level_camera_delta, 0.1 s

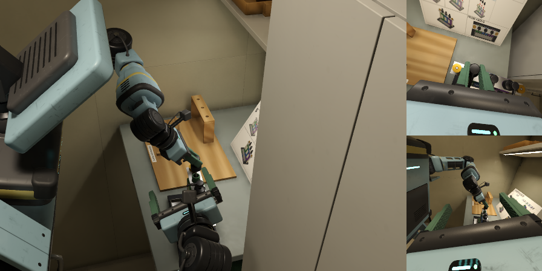R -36 671 708, -25 7 96, 90 -34 26, 110. L -3 876 1035, 62 75 22, 32 1 -95, 21. Base. Camera 1081, 1 60 80, 100 -2 0

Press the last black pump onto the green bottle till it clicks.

R500500500 L500520499500500500480 B500500500
